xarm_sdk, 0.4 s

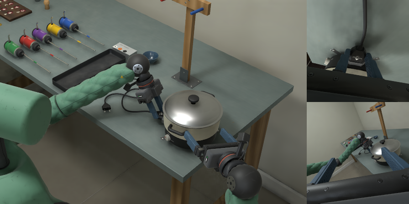R 595 -179 334, 36 93 -7, 91 -37 -21, 110. L 812 222 47, 11 -46 -88, 97 24 0, 37. Camera -268 -816 1290, 56 55 -62, 72 -69 3
right.set_servo_cartesian([594.6, -179.0, 333.6, -108.7, -77.1, -3.0])
right.set_gripper_position(850)
left.set_servo_cartesian([812.3, 222.1, 47.5, -179.9, 28.3, 104.0])
left.set_gripper_position(283)

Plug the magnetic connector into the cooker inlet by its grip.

right.set_servo_cartesian([594.5, -179.0, 333.5, -108.6, -77.1, -3.1])
left.set_servo_cartesian([811.0, 225.8, 48.3, -179.7, 22.1, 104.0])
left.set_gripper_position(4)
